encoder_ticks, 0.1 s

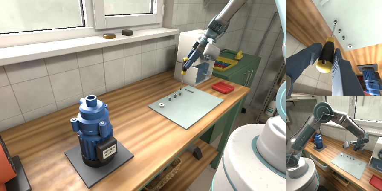R joints 18 39 91 37 54 -110, 644 -67 207, 17 46 -87, -93 36 1, 33. Torso joints 271. Base. Camera -127 487 539, 81 -31 -50, -35 -94 3
2249,2491,3089,2471,2667,801,33,271,0,0,2048

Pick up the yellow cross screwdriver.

2249,2496,3089,2474,2663,797,0,271,0,0,2048
